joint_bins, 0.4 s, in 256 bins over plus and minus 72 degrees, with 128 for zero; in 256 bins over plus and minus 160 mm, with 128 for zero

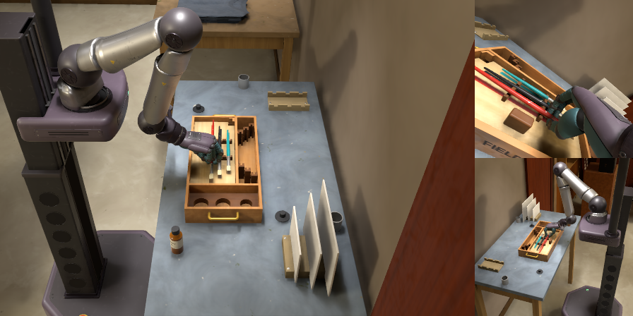R joints 21 61 7 140 -11 -72 -11, 408 -20 64, 29 2 -96, 96 -2 29, 6, tips 15 37 124, 24 58 125, 7 57 125, -10 42 56, -22 42 51. Torso joints 821. Base. Camera 446 -1165 1108, 3 74 -67, 100 -2 2

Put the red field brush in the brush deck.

128 128 128 128 128 128 128 22 127 114 131 129 132 130 128 131 130 128 128 128 128 128 128 128 128 128 128
